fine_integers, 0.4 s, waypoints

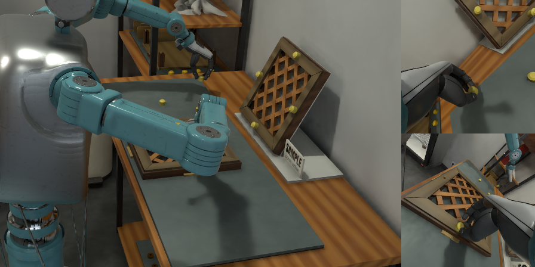R 450 -96 81, 1 0 -100, 18 98 0, 19, tips 14 30 123, 24 64 125, 6 64 125. L 681 389 93, 1 0 -100, -99 16 -1, 14, tips 15 -32 124, 24 -62 125, 6 -60 125. Base. Camera -177 -1454 965, 38 79 -48, 92 -39 8
45004,-9568,8133,2818,31214,27,1935,1399,2986,12338,2389,6418,12485,626,6424,12451,68058,38895,9266,-20346,23834,-20,1400,1513,-3186,12391,2380,-6221,12543,568,-5951,12460,0,0,0

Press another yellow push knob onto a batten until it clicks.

44598,-14458,10472,3548,31191,1,6009,1517,900,12386,2391,8430,12543,628,8424,12503,59593,30801,9293,-15514,27370,4,47,1612,-4286,12091,2346,-5610,12395,568,-5451,12360,12,-2,0
